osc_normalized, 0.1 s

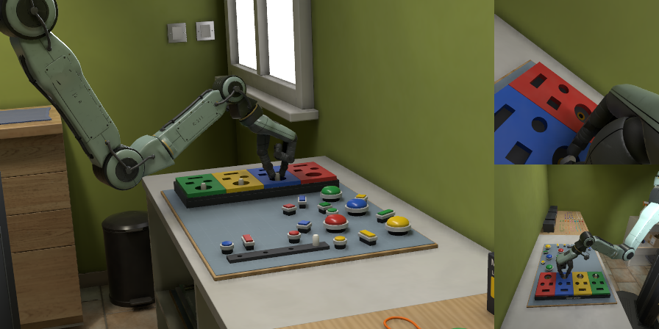R 581 358 72, 1 1 -100, 95 33 1, 2, tips 20 39 149, 22 66 151, 8 54 76, -13 52 68. Base. Camera 678 -1611 572, -9 97 -24, 100 8 -5

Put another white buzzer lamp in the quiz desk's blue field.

[0.000, 0.000, 0.000, 0.000, 0.000, 0.000, 1.00, -0.006, -0.050, 0.013, -0.006, 0.031, 0.012, 0.000, 0.000, 0.000, 0.000, 0.000, 0.000, 0.000, 0.000, 0.000]
